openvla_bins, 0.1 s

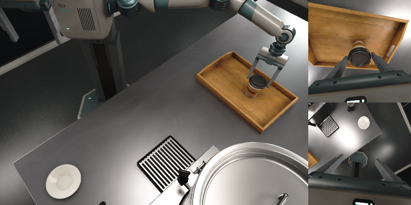R -363 -201 735, -1 56 83, -100 -5 3, 128. L 538 -113 1224, -17 72 67, 82 48 -32, 94. Camera 1976, 1 -56 -83

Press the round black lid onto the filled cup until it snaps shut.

128 128 128 128 128 128 255 128 126 126 128 128 128 177
